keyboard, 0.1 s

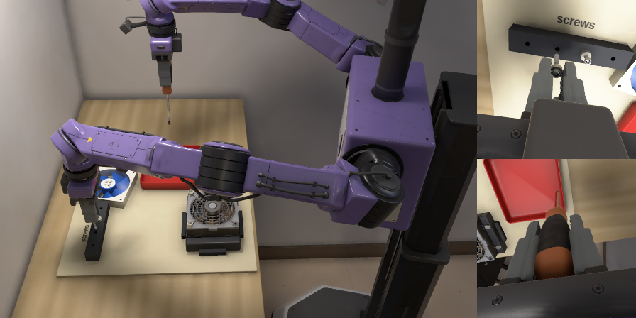R -172 684 1146, 1 100 -1, -4 1 100, 30. L -316 852 823, 0 100 0, -5 0 100, 13. Camera 948, 1 64 77, 100 -2 0

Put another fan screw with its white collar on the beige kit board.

R> x10 L> x4
